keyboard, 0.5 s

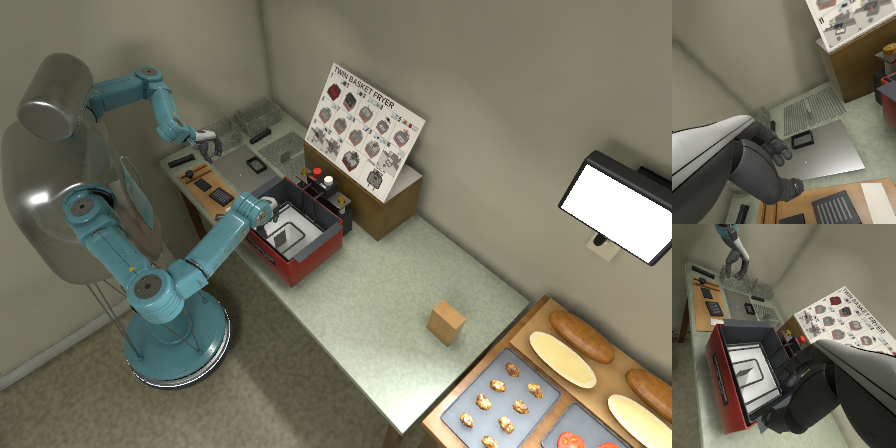R -201 1007 790, 0 100 0, 23 0 97, 45, tips 15 17 124, 21 76 125, 4 77 125. L -451 1121 1203, 11 99 -5, -44 0 -90, 30, tips 15 -24 124, 21 -69 126, 4 -69 125. Base. Camera 2139, -1 78 62, 100 1 0

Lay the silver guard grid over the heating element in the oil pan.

L> x1 B 19 -15 0.0
